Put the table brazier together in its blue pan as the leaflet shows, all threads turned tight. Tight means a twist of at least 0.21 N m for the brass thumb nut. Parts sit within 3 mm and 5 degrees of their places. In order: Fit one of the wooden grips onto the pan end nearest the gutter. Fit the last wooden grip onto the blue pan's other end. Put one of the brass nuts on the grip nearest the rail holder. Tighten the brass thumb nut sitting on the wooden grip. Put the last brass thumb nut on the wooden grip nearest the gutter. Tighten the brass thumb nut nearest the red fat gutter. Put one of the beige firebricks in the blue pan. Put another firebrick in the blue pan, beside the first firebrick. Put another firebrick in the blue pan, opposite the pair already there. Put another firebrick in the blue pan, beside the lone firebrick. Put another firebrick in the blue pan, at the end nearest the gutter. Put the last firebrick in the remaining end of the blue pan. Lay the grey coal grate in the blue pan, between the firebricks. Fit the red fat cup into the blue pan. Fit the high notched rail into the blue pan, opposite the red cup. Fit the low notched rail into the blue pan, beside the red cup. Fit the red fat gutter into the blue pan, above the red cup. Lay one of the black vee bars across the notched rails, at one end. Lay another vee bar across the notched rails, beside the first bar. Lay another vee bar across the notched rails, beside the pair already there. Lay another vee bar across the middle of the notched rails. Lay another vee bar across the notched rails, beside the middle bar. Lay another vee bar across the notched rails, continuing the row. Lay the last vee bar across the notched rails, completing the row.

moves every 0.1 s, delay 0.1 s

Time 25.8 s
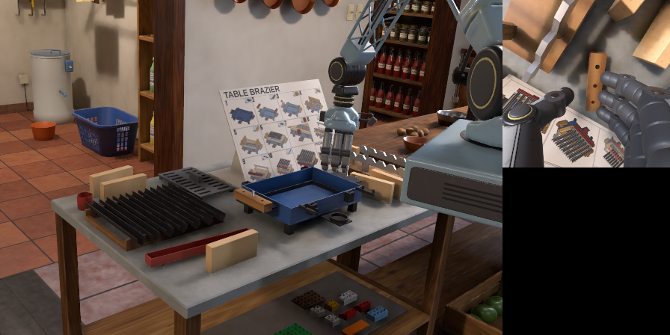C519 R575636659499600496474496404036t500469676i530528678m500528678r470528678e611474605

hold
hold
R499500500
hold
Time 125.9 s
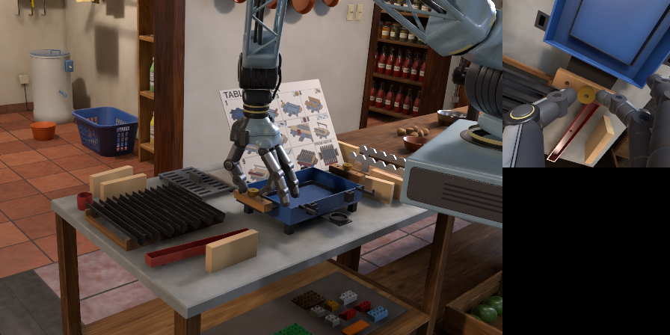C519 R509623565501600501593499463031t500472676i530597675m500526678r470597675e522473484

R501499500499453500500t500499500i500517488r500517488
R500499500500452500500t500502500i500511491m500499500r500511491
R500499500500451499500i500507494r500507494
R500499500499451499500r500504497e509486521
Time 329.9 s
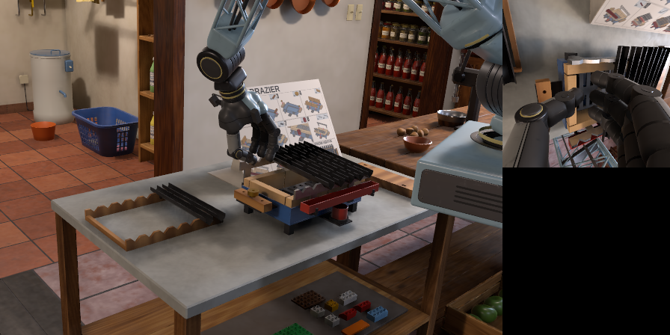C519 R508608582533588534568453556008t500484676i530515678m500515678r470515678e529467487

R443502493501500497500t500499500
R444503493501500498500
R444505493501499498500
R445508494501499498500
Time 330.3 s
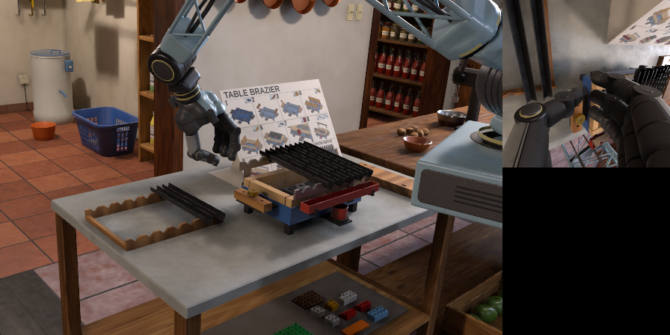C519 R485608580537586535566449555009t500483676i530515678m500515678r470515678e521479486

R446514494502500497500
R454526495502500497500
R465537496502500497500
R482543498501500498500
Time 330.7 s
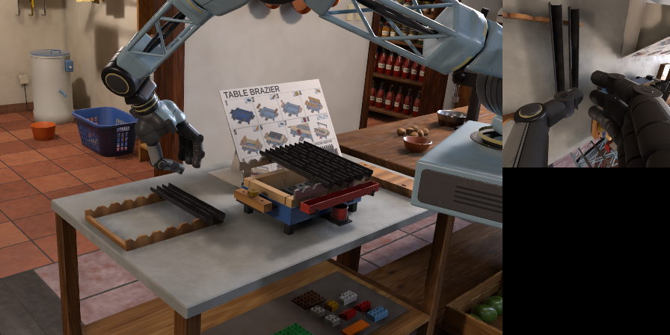C519 R465616578541583537564445554009t500483676i530515678m500515678r470515678e512496488

R494542500501500499500
R500533500
R501523500500499500500
R501512500
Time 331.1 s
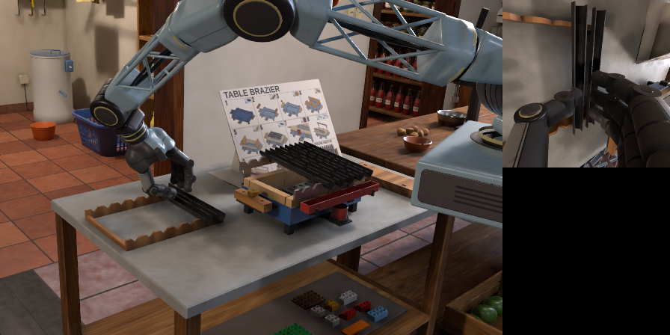C519 R461630578544582538562442553009t500483676i530515678m500515678r470515678e507511490

R501505501
hold
hold
hold
R500509500
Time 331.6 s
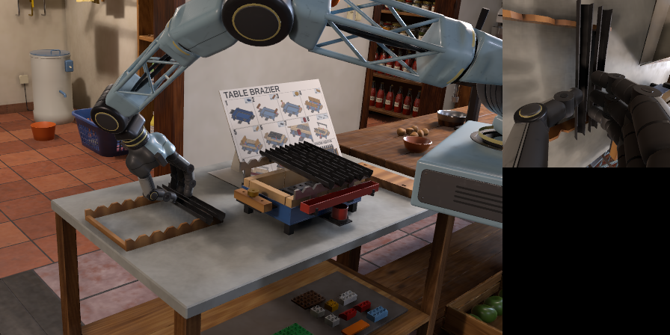C519 R461633578543582538562443554009t500483676i530515678m500515678r470515678e506513491

R500518500
R500521500
R500514500
R501506500
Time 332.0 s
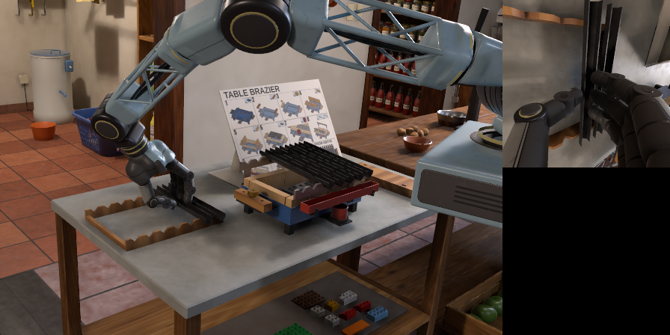C519 R461638578543582538562443554009t500483676i530515678m500515678r470515678e505517491

R501502500
Rt500502500i500499500m500499500r500499500
Rt500505500i500496500m500496500r500496500
hold
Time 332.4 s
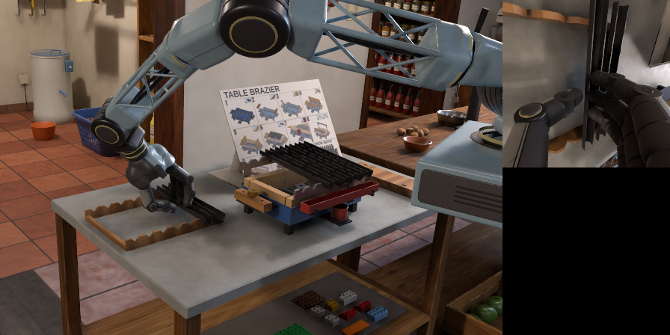C519 R461640578543582538562443554009t500483676i530515678m500515678r470515678e505518491

Rt500505500i500496500m500496500r500500501
Rt500502500i500501500m500502500r500502500
Rt500507497i500497499m500497499r500497499
Rt500515493i500492497m500492497r500492497
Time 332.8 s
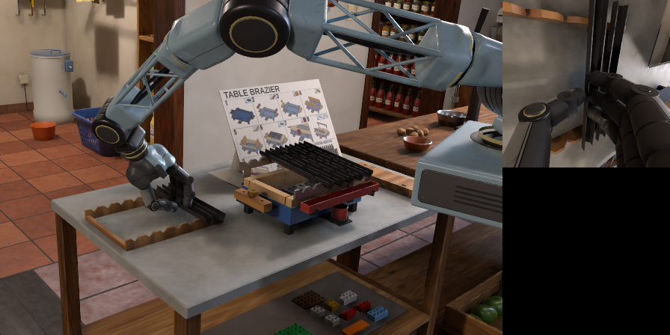C519 R461640578543582538562443554002t500487676i530513678m500513678r470513678e505518491

Rt500521489i500488495m500487495r500487495
hold
Ri500489495
hold
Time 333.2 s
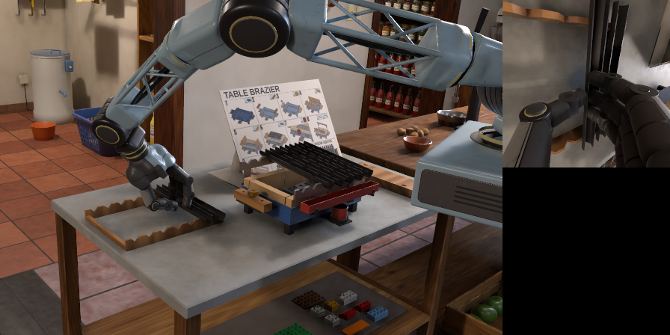C519 R461640578543582538562443554000t500490675i530511677m500510677r470510677e505518491

hold
R500493500
R500486500
R500479500500500501500
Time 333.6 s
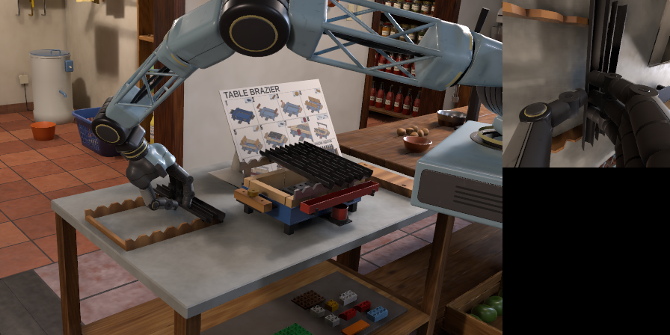C519 R461639578543582538562443554000t500490675i530511677m500510677r470510677e505517491

R501476500
R504467501500501501500
R509458501499501501500
R518451501499500503500
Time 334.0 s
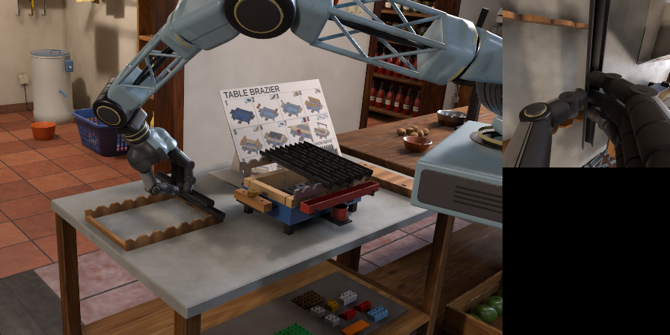C519 R462628578542583537563444553000t500490675i530511677m500510677r470510677e507510490

R529451501499500503500
R540458502499500503500
R549468503498500503500
R555479503498500503500
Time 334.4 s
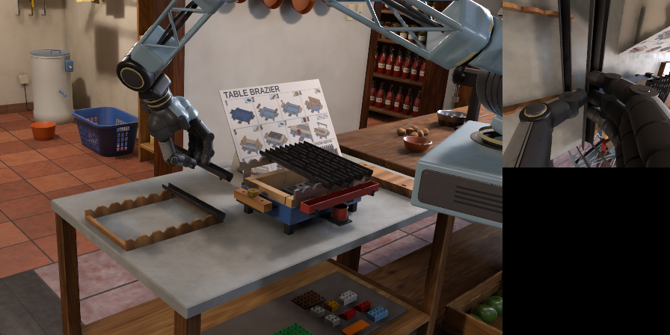C519 R475610578537585536566448555000t500490675i530511677m500510677r470510677e516489486

R559486503499500503500
R560493503499500503500
R560498502499500502500
R560499503499501502500
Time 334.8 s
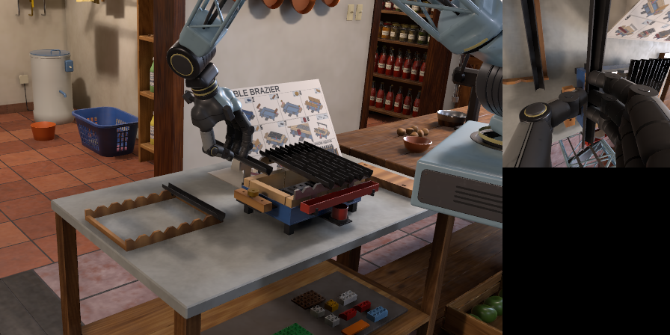C519 R499606579533588534568453556000t500490675i530511677m500510677r470510677e526471484

R558499503
R554500503499500501500
R547503502499500501500
R530509501
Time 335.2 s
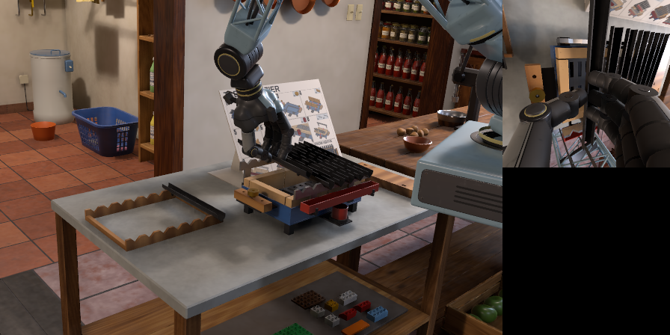C519 R521606579530589533570455556000t500490675i530511677m500510677r470510677e535461485

R514513500
R503511500500500500500
hold
hold
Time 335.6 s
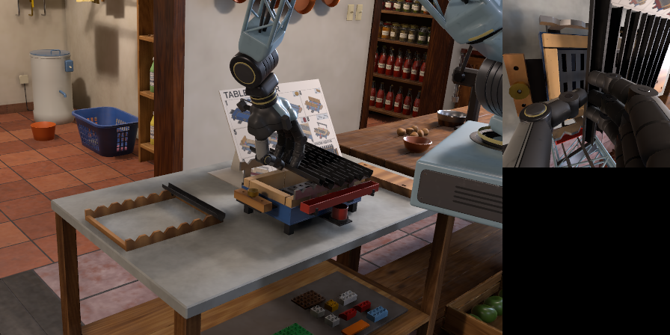C519 R527610579530590533570456556000t500490675i530511677m500510677r470510677e535460487

hold
hold
hold
R500504500
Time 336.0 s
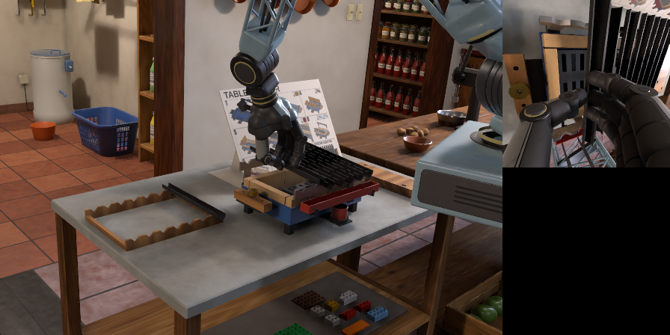C519 R527610579530590533570456556000t500490675i530511677m500510677r470510677e535460487

R499509499499500499500
R499512499
R499510500
R501506500
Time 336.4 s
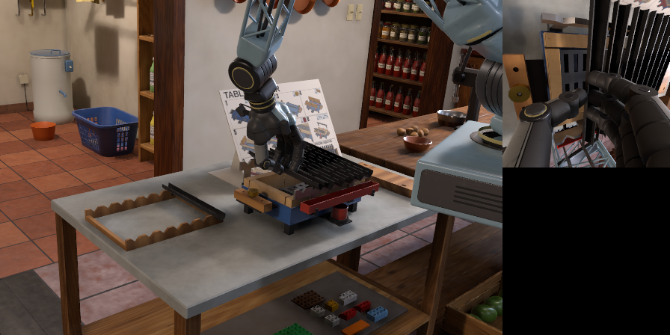C519 R527614579530590532570456557000t500490675i530511677m500510677r470510677e533462488

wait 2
Rt500509496i500495498m500494498r500494498
Rt500501500i500499500m500499500r500500501
Rt500499500i500501500m500501500r500501500
hold
Rt500499500i500501500m500501500r500502500
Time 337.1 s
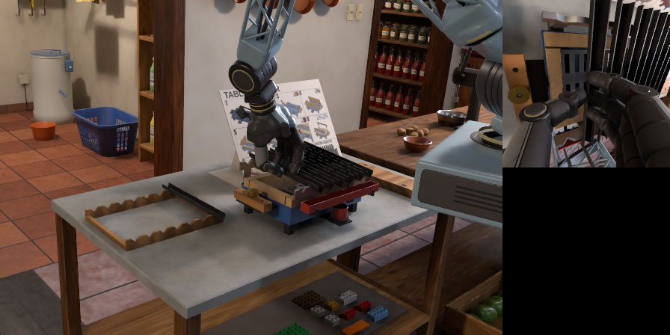C519 R527614579530590532570456557000t500489675i530511677m500511678r470511678e532463488

Ri500502500m500502500r500502500
Rt500498500i500503500m500503500r500503500
Rt500498499i500503500r500503500
Rt500498499i500503500m500503500r500503500
Rm500503500r500503500
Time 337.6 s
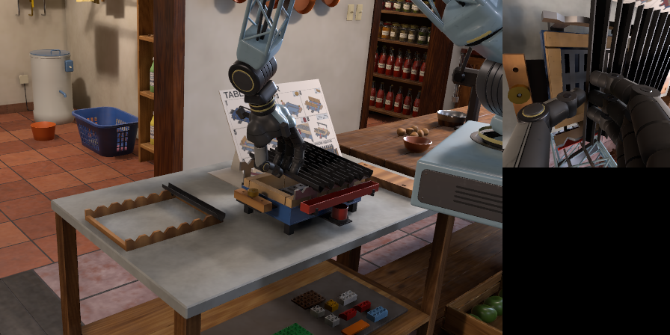C519 R527615579530590532570456557001t500487675i530512677m500512677r470512677e532463488

R500501500t500500501i500503500
R499501500t500501500i500503501m500503501r500503501
R499501499t500501500
hold
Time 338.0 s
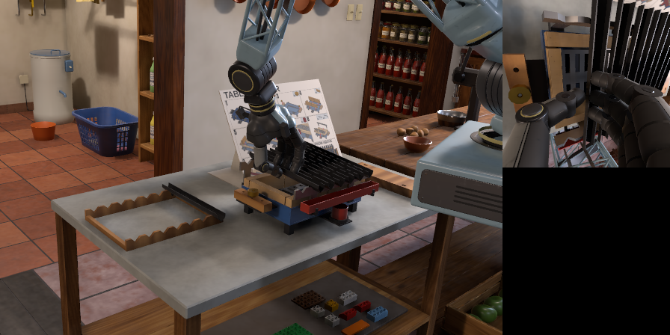C519 R526615579530590532570456557005t500486675i530514676m500514677r470514677e532463488

R500500500i500501501m500501501
Ri500500501
Rm500500501r500500501
R500499501
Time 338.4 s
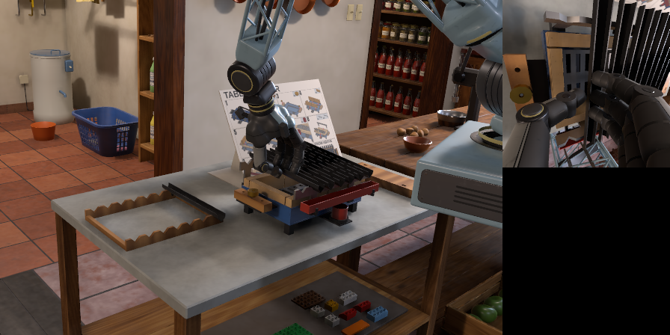C519 R526615578530590532570456557005t500487675i530515677m500515677r470515677e532463488

R499492500
R496485500i500499500
R485484500501500499500t500499501m500499500r500499500
R471488501t500497501
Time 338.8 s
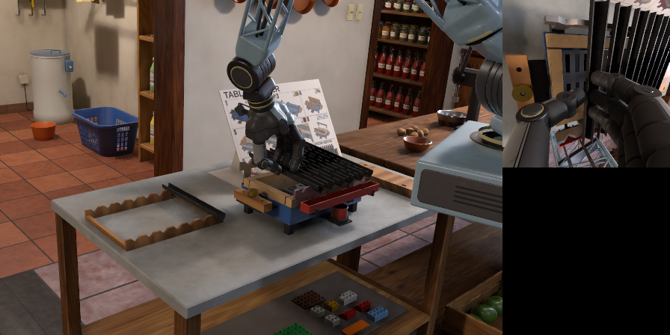C519 R526612578530590532570456557005t500487675i530515678m500515678r470515678e534461487

R456494503501500498500e488514497
R449498504501500497500t500497501m500501500e483520501
R446500505501500497500i500501500m500501500r500501500e479526502
R444502504501500498500
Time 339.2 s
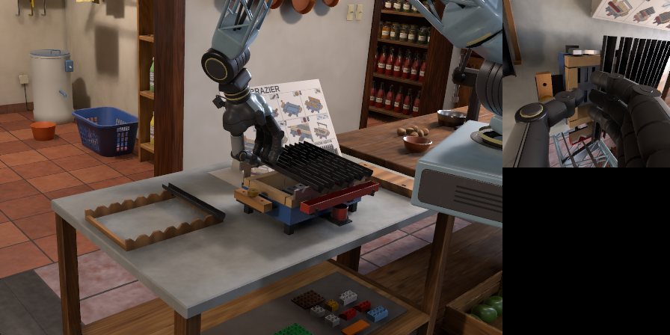C519 R510608580533588533569453556007t500484675i530514678m500514678r470514678e530466486

R444503504501500498500
R445505504501500498500
R445509504502500497500
R448514504502500497500
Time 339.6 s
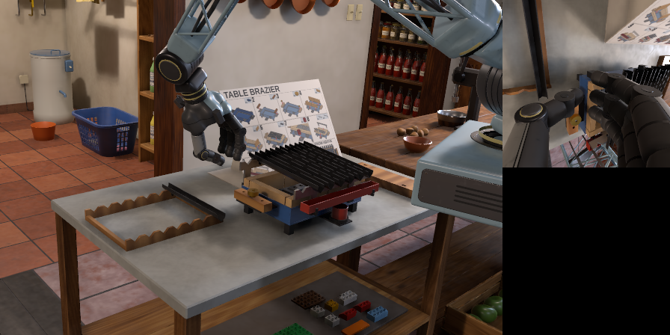C519 R488609582536587534567450555008t500484676i530515678m500515678r470515678e521479487

R457526503502500496500
R468537503502499496500
R483544501502499497500
R494541501
